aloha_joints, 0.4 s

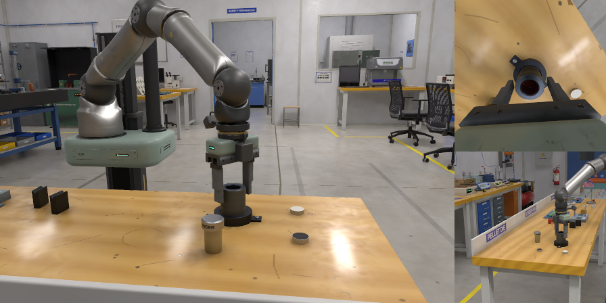R joints -54 55 -6 69 6 56 -1, 450 507 62, -1 0 -100, -75 66 0, 70. Torso joints 520. Base. Camera 1182 603 315, -97 -14 -21, -14 99 -1
[-0.950, 0.968, -0.109, 1.202, 0.111, 0.983, -0.026, 0.64, 0.520, 0.000, 0.000, 0.000]

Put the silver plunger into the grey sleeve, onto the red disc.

[-0.947, 0.933, -0.110, 1.192, 0.105, 1.028, -0.025, 0.64, 0.520, 0.000, 0.000, 0.000]
